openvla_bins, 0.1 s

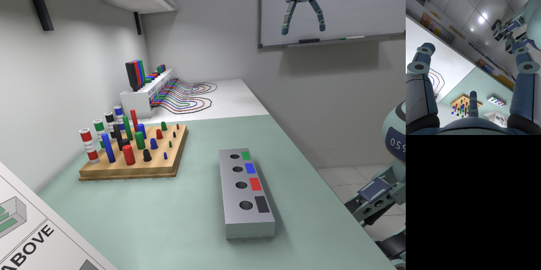R 348 -388 783, 9 91 41, 15 40 -91, 142, tips 0 -82 147, 71 41 147, -71 41 147. Base. Camera 277, -9 -91 -41

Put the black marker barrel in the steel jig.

128 128 128 128 128 128 255 128 128 128 128 128 128 128 128 128 147 133 120
